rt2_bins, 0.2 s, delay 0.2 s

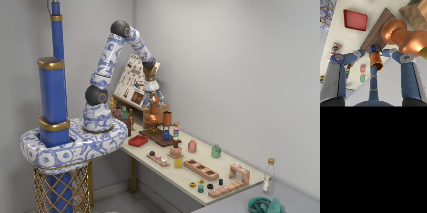R 472 114 229, 13 0 -99, 99 9 13, 47, tips 0 -32 147, 27 16 146, -27 16 146. Base. Camera -832 -1779 996, 55 77 -32, 82 -58 1

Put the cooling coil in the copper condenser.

0 115 162 130 127 131 142 172 128 123 130 135 132 131 121 132 131 128 128 128
